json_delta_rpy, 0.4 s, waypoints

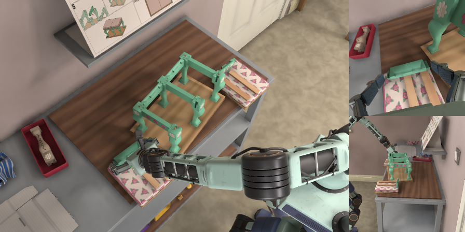R 612 260 847, 61 -15 -78, -24 -97 -1, 138. Base. Camera 204 609 1966, 28 -44 -85, -82 -57 2

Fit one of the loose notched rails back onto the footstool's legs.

{"arm": {"position": {"x": 3.8, "y": -1.6, "z": -5.6}, "rotation": {"roll": 0.1, "pitch": 0.0, "yaw": 0.1}}}
